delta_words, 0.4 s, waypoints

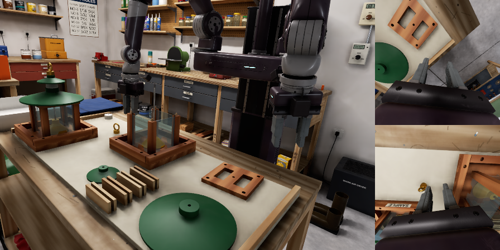R -213 263 943, 0 100 0, 88 0 -47, 28. L 246 190 520, 10 99 13, 99 -9 -6, 44. Base. Camera 1175, 2 31 95, 100 -7 0

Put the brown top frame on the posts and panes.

R right 0 L left 75 down 67 away 46 tipaway 9 cw 26 tipleft 2 B500500500
